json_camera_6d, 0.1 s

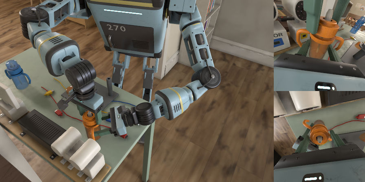R -174 95 782, -2 71 71, -85 -38 36, 70. L -168 143 830, -97 25 3, -16 -69 71, 59. Base. Camera 739, 1 -72 -70
{"right": {"position": [-0.174, 0.095, 0.782], "rotation": [-0.523, 0.595, -0.610, -0.852, -0.382, 0.358], "gripper": 0.070}, "left": {"position": [-0.168, 0.143, 0.830], "rotation": [-0.201, -0.676, -0.708, -0.160, -0.691, 0.705], "gripper": 0.059}, "base": [0.000, 0.000, 0.000]}

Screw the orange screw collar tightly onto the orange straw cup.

{"right": {"position": [-0.174, 0.095, 0.782], "rotation": [-0.070, 0.702, -0.709, -0.997, -0.060, 0.039], "gripper": 0.070}, "left": {"position": [-0.168, 0.143, 0.830], "rotation": [-0.201, -0.677, -0.708, -0.160, -0.690, 0.706], "gripper": 0.053}, "base": [0.000, 0.000, 0.000]}
